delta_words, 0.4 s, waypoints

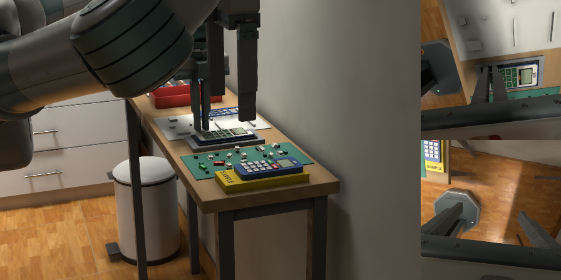R 22 301 1015, 0 100 0, 30 0 -95, 128. L -37 517 1546, 0 100 -1, 96 0 29, 8. Camera 555, -1 34 94, 100 3 0

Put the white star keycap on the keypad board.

R right 0 tipaway 0 L right 1 down 4 cw 1 close 2
